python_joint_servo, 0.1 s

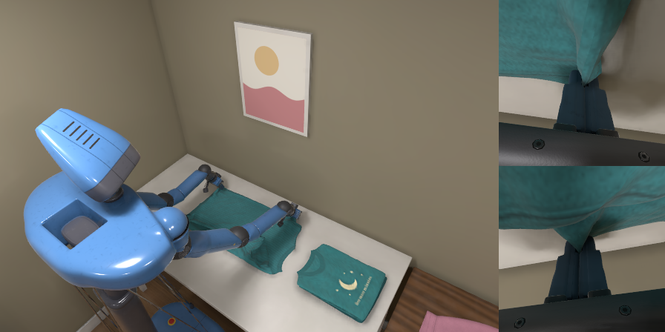R joints 8 45 40 8 -47 -12, 809 -291 832, 62 3 -79, -2 100 2, 5. L joints 2 40 53 4 -67 -6, 754 228 821, 43 -4 -90, 6 100 -2, 4. Torso joints 639. Base. Camera -323 -958 2286, 58 50 -64, 60 -79 -8
right.servo_j([0.135, 0.786, 0.695, 0.147, -0.826, -0.212])
right.gripper.move(0.005)
left.servo_j([0.039, 0.690, 0.922, 0.066, -1.172, -0.106])
left.gripper.move(0.004)
torso.move(0.639)
base.move(0.000, 0.000, 0.000)

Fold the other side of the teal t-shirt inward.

right.servo_j([0.114, 0.801, 0.718, 0.098, -0.861, -0.226])
right.gripper.move(0.007)
left.servo_j([0.020, 0.691, 0.941, 0.015, -1.197, -0.142])
left.gripper.move(0.000)
